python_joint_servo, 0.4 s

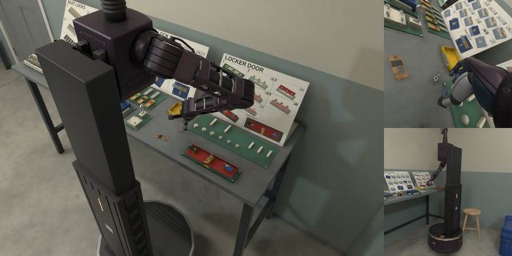R joints 53 28 -123 101 -7 -42 83, 325 3 857, 0 0 -100, 67 74 0, 22, tips 14 15 91, 14 64 91, 5 36 63, -8 34 55, -18 33 50. Torso joints 869. Base. Camera -435 -694 1803, 55 48 -68, 65 -76 0
arm.servo_j([0.926, 0.480, -2.139, 1.770, -0.120, -0.731, 1.453])
arm.gripper.move(0.022)
arm.move_thumb(0.014, 0.015, 0.091)
arm.move_index(0.014, 0.064, 0.091)
arm.move_middle(0.005, 0.036, 0.063)
arm.move_ring(-0.008, 0.034, 0.055)
arm.move_little(-0.018, 0.033, 0.050)
torso.move(0.869)
base.move(0.000, 0.000, 0.000)

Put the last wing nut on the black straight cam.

arm.servo_j([0.839, 0.363, -2.092, 1.571, -0.124, -0.687, 1.465])
arm.move_index(0.013, 0.063, 0.091)
arm.move_middle(0.005, 0.036, 0.062)
arm.move_ring(-0.008, 0.033, 0.055)
arm.move_little(-0.018, 0.033, 0.049)
